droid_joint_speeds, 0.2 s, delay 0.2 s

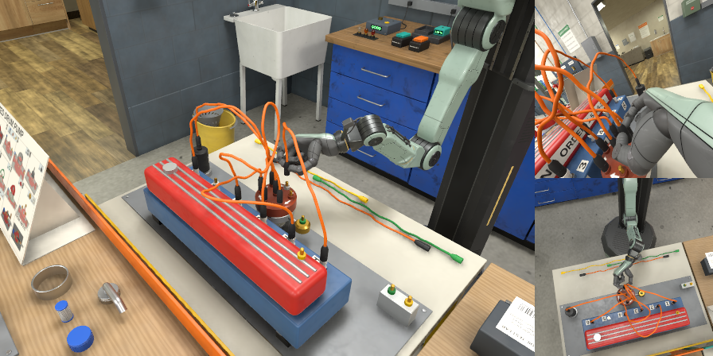R joints -21 12 116 -34 -69 98, 708 139 981, 77 40 -50, 47 -88 2, 3, tips 24 40 129, 26 70 130, 8 54 76, -14 53 66. Torso joints 568. Base. Camera 982 1008 1618, -20 -78 -59, -97 25 -1

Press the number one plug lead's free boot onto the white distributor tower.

[-0.08, -0.04, -0.14, -0.26, 0.06, 0.31, 1.00, 0.000, 0.000, 0.000, 0.000, 0.000, 0.000, 0.000, 0.000, 0.000, 0.000, 0.000, 0.000, 0.000, 0.000, 0.000, 0.00]
